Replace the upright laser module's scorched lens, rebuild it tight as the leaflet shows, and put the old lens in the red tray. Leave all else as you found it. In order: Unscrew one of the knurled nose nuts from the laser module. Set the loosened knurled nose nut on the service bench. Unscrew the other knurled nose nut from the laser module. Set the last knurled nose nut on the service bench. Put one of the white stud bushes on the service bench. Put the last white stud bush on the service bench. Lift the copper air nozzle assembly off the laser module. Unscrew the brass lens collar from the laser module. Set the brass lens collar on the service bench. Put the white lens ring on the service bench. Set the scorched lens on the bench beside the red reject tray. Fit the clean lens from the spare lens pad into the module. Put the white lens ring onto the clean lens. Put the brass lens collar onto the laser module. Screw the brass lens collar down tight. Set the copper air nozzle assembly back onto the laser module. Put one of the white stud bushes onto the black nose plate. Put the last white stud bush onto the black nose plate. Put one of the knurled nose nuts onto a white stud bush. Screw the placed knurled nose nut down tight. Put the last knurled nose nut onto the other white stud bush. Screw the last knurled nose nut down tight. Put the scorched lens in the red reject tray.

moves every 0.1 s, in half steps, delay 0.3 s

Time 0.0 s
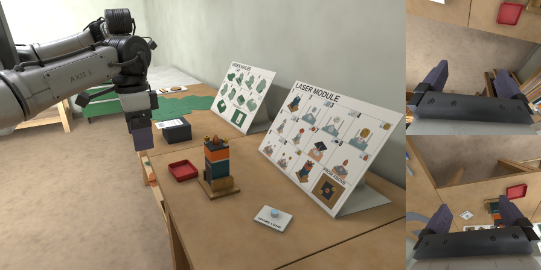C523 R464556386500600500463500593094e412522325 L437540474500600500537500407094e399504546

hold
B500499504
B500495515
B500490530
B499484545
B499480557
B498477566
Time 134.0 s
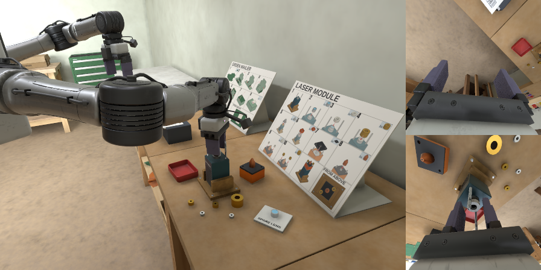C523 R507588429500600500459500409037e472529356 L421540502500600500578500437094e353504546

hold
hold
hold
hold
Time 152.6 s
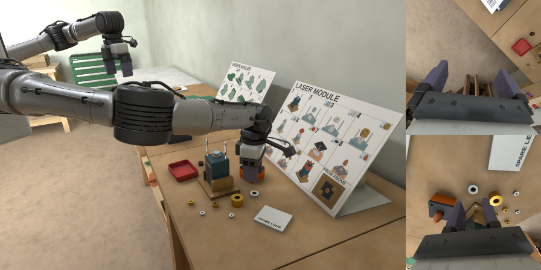C523 R533605415499600500459500409036e475534364 L421540501500600500578500437094e353504545

hold
hold
R500510500
R500520500
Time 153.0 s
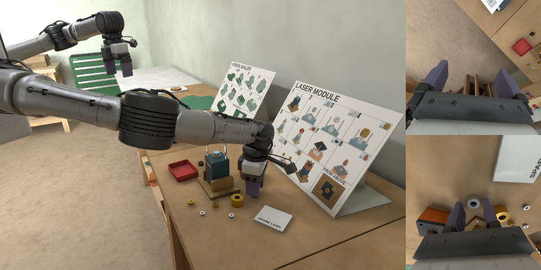C523 R534615415500600500459500409036e475538367 L421540502500600500578500437094e353504545

R498522500
R498518500500500500483
hold
hold
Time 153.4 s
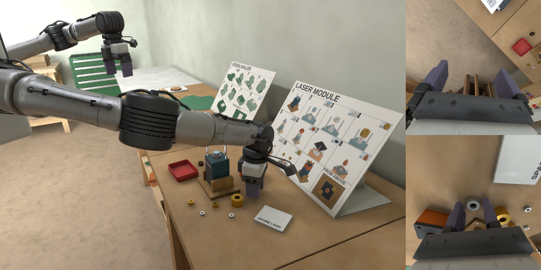C523 R534617414500600500459500409036e475538367 L421540502500600500578500437094e353504545

hold
hold
hold
hold
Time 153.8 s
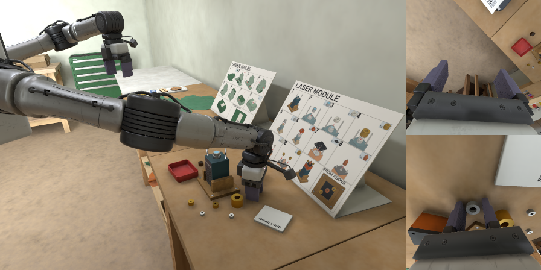C523 R534619414500600500459500409030e476539368 L421540502500600500578500437094e353504545

R502500500500500500492
hold
hold
hold
R498478502
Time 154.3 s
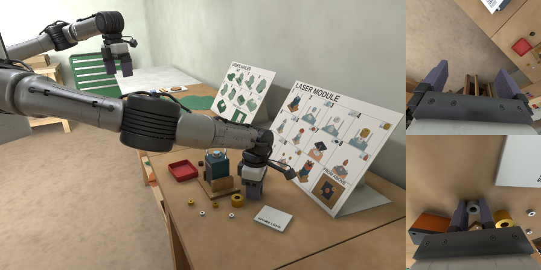C523 R534619414500600500459500409025e476539368 L421540502500600500578500437094e353504545

R497452503
R493420504
R485398507
R472384514
R461382521
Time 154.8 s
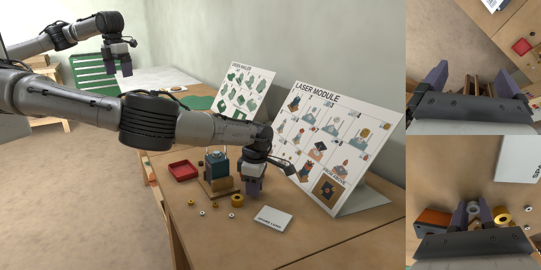C523 R534614415500600500459500409025e475537366 L421540502500600500578500437094e353504546

R451384527
R443392531
R436414536
R434440537
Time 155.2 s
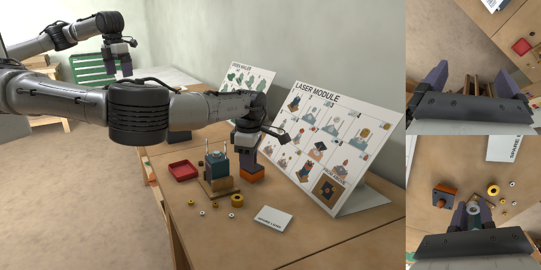C523 R528591417500600500459500409025e473531359 L421540501500600500578500437094e353504546

R440482533
R449522527
R465554518
R480568510
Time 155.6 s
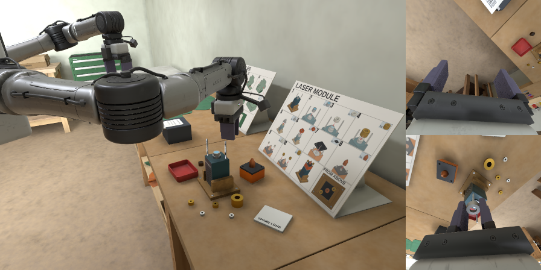C523 R516572424501600500459500409025e471527356 L421540502500600500578500437094e353504546

R491558506
R497542503e503502503
R500522500e503496503
hold
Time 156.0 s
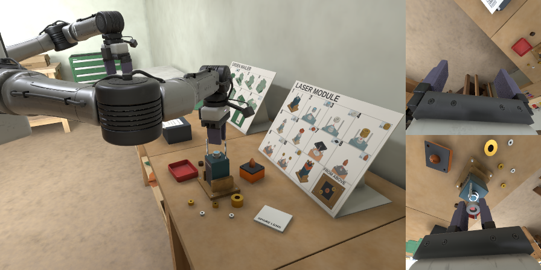C523 R508581429500600500459500409025e471529356 L421540502500600500578500437094e353504545

R500500500
hold
hold
R498502500
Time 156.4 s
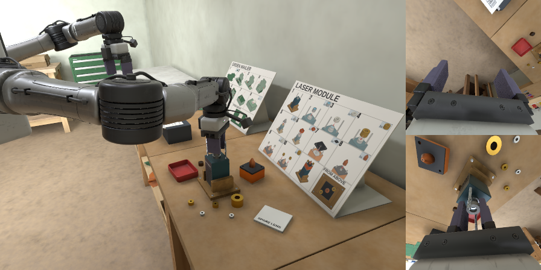C523 R508587429500600500459500409025e472529356 L421540502500600500578500437094e353504546

R498504502
R498506502
R500506500
R500506500
R500506500
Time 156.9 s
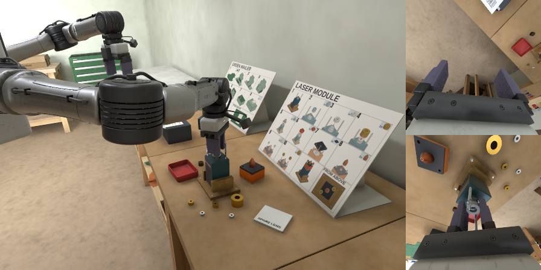C523 R507587429500600500459500409025e472529356 L421540501500600500578500437094e353504546

hold
hold
hold
R500502500
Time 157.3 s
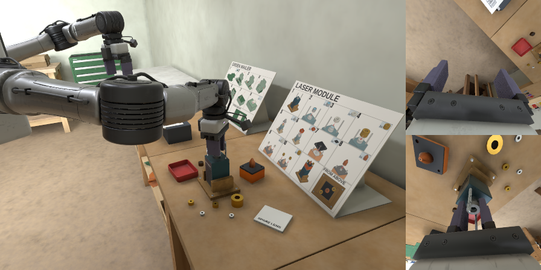C523 R507589429500600500459500409025e472529357 L421540502500600500578500437094e353504546

R500504500500500500510
R500502500500500500509
hold
hold
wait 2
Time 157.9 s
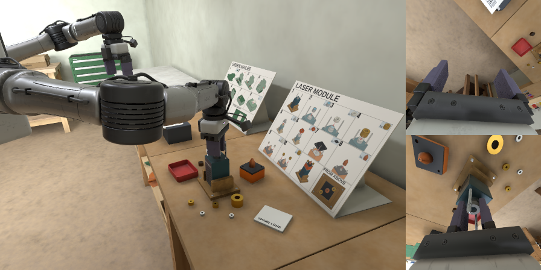C523 R507589429500600500459500409025e472529357 L421540502500600500578500437094e353504546

hold
hold
R500478500
R502452498500502500512
R507432486500508500500
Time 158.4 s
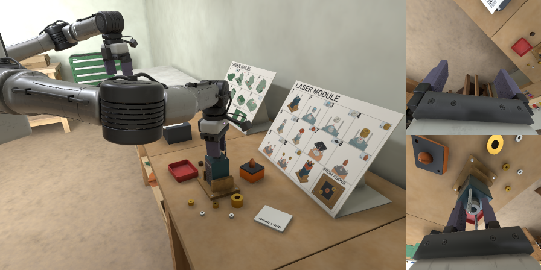C523 R507589429500600500459500409034e472529357 L421540502500600500578500437094e353504546

R516428472500518500500
R525450454500530500500
R532484442500538500500
R539528432500544500500
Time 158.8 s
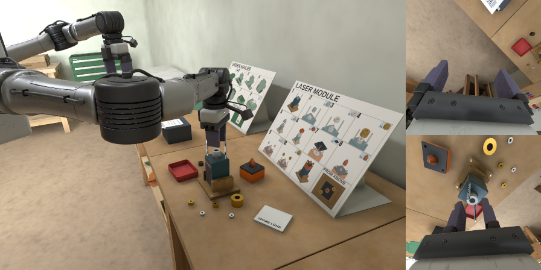C523 R508579427500600500456500410034e471528355 L421540502500600500578500437094e353504546

R538562430500544500500
R534592439498538500500
R525608456500528500500
R515614472500518498500
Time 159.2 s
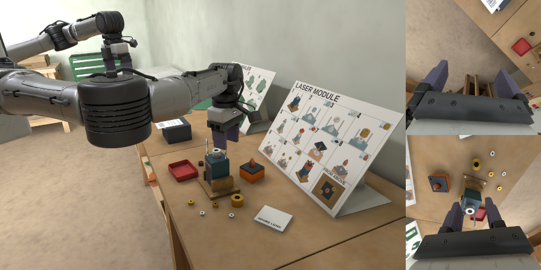C523 R515578415500600500432500427046e468526349 L421540502500600500578500437094e353504546

R507608484500510498500
R503586495
R502558500
R500528500
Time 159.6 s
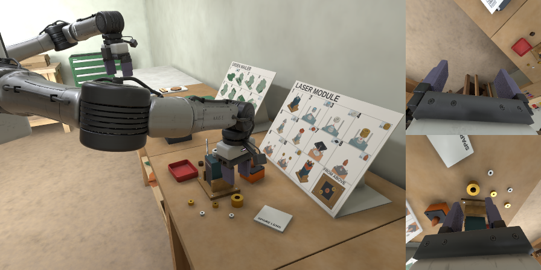C523 R520601406500600500420500440046e467528349 L421540502500600500578500437094e353504546

hold
R500500500
hold
R500502500
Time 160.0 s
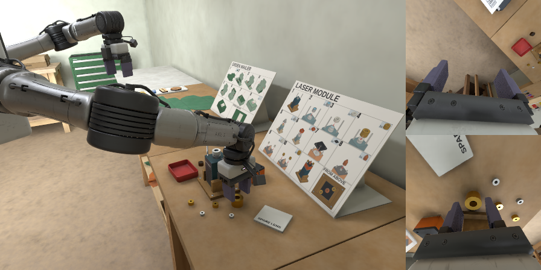C523 R520611406500600500419500441046e469531352 L421540502500600500578500437094e353504546

R500512500
R500522500
R500528500
R500526500
R500522500
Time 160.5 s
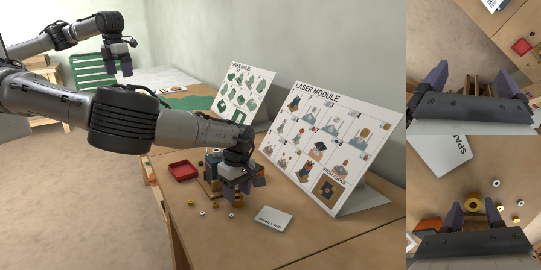C523 R520613406500600500419500441046e469531352 L421540501500600500578500437094e353504546

R500516500500500500478
hold
R500502500
hold
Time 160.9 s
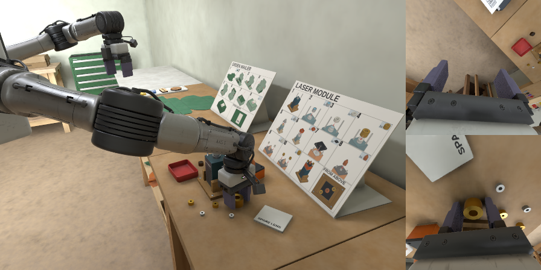C523 R520618406500600500419500441046e470533354 L421540502500600500578500437094e353504546

hold
hold
hold
hold
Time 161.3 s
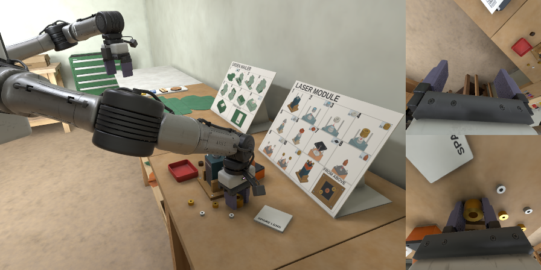C523 R520619406500600500419500441034e470534354 L421540502500600500578500437094e353504546

R500478500
R500452500
R500420502500498500500
R498396509500494500500
R493382516500486500500
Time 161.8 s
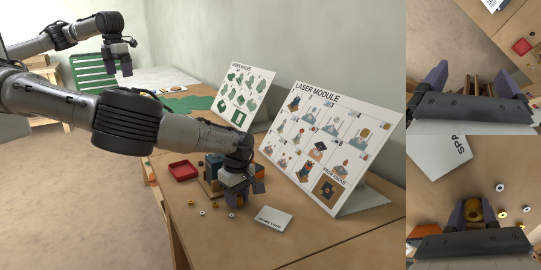C523 R520616406500600500419500441034e470533354 L421540502500600500578500437094e353504546

R487382523500476502500
R480388533500466502500
R476400542500456500500
R471418553500446500500
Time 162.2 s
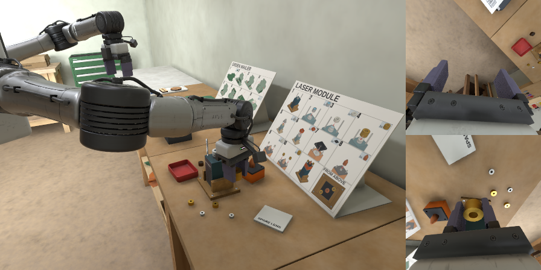C523 R519594408501600500424501435034e467528349 L421540501500600500578500437094e353504546

R468440560500440500500
R466476562500440500500
R469512556498444500500e517502529 Le500502500
R476542542498458502500 Le496494501
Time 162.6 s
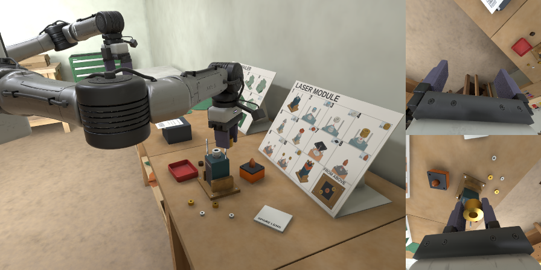C523 R514574417500600500450500413034e467526349 L421540501500600500578500437094e353504546

R485554528500472502500
R492554512502486500500
R497540503
R500520500
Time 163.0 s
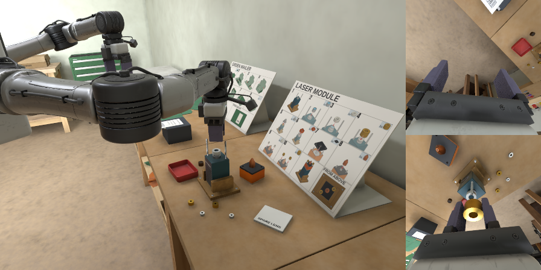C523 R508578428500600500484499401034e471527355 L421540502500600500578500437094e353504545

R502506500500500500500
R502500502
hold
hold
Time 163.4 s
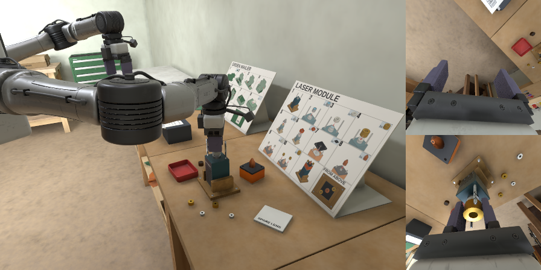C523 R507585429500600500488500401034e471528356 L421540501500600500578500437094e353503545

R498502500
R498504500
R500506500
R500506500
R500506500
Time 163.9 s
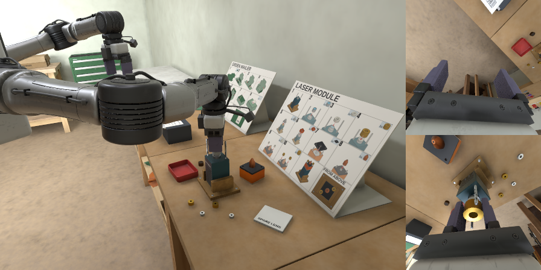C523 R507585429500600500488500401034e472528356 L421540502500600500578500437094e353503545

R500506500
hold
hold
hold
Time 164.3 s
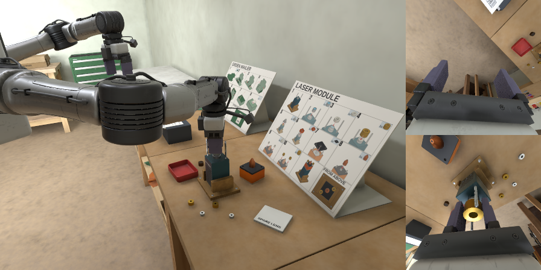C523 R507587429500600500488500401034e472529356 L421540502500600500578500437094e353503545

R500504500
R500510500
R500512500
R500510500
R500508500
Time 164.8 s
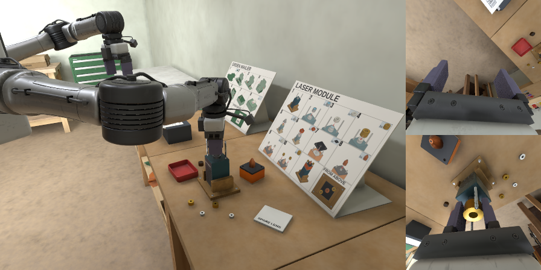C523 R507588429500600500488500401034e472529356 L421540502500600500578500437094e353503545

R500508500
R500506500
R500506500
hold
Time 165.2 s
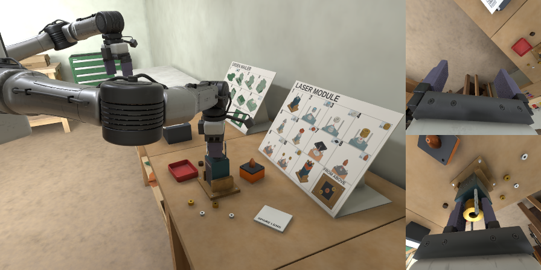C523 R507590429500600500488500401034e472529357 L421540502500600500578500437094e353503545

hold
R500502498
R502500498
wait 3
R500500502
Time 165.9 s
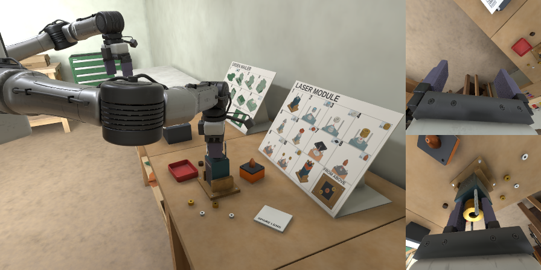C523 R507590429500600500488500401034e472529357 L421540502500600500578500437094e353503545

hold
R500500502
R498500502
R498498500
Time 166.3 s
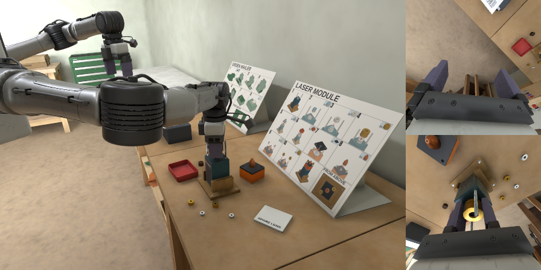C523 R507590429500600500488500401034e472529357 L421540502500600500578500437094e353503545

hold
hold
R500500500
hold
R500502500
R500506500
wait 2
R500500502500538500500
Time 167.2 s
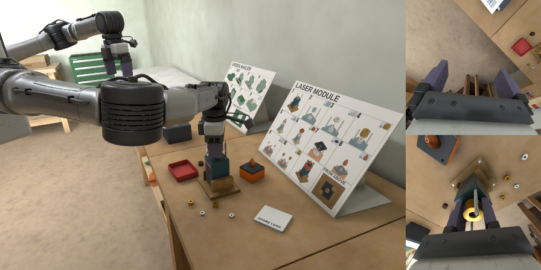C523 R507590429500600500488500401034e472529357 L421540502500600500578500437094e353503545

R500502502500574500500
R500502502500590500500
R500502502500592500500
R500502502500592500500
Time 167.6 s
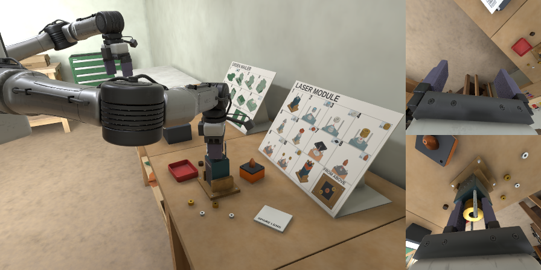C523 R507591429500600500478500402034e472530357 L421540501500600500578500437094e353503545

R500502502500586500510
R500502502500556500507
R500502502500514500500
R500500502500456500500
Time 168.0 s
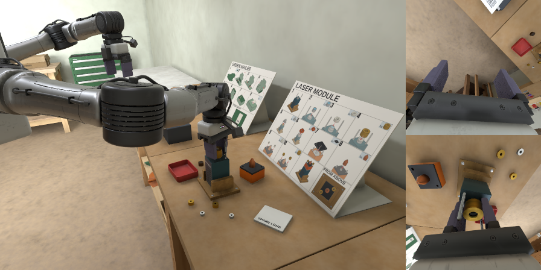C523 R507591429500600500428500430034e472530357 L421540501500600500578500437094e353503545

R500500500500406500500e502492500
R500498498500382500500
R500498498500378500500
R498500498500380500500
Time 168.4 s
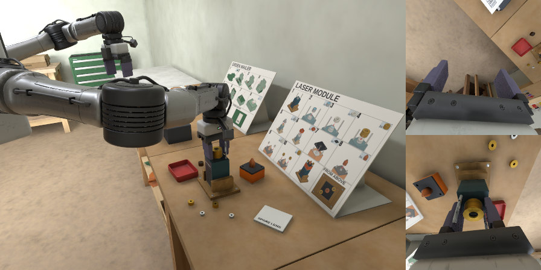C523 R507591430500600500416500445043e472530357 L421540502500600500578500437094e353503545

R500500498500388500500
R500500500500418500500
R500500500500452500485
R500500500500478500500
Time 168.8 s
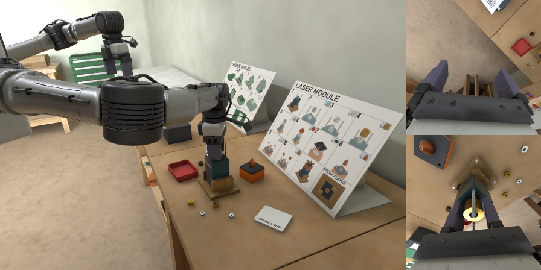C523 R507591429500600500487500401041e472529357 L421540502500600500578500437094e353503545

R500500500500500500500
R500500500500548500500
R500500500500594500500
R500500502500618500500
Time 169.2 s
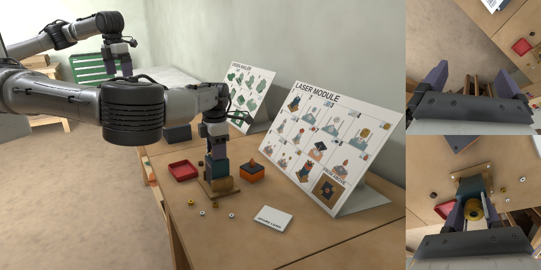C523 R507591429500600500529500404041e472530357 L421540502500600500578500437094e353503545

R500500502500622500500
R500500502500622500500
R500500502500614500500
R500500502500582500500e502496502
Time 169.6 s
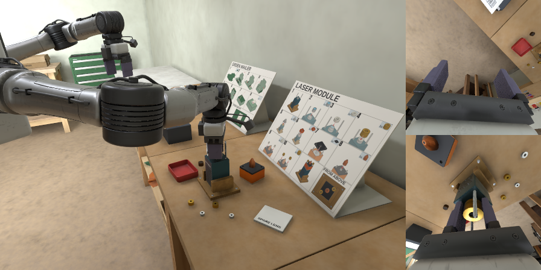C523 R507591429500600500474500404034e472530357 L421540501500600500578500437094e353503545

R500500502500546500510
R500500502500520500507
R500500502500500500500
R500500502500454500500
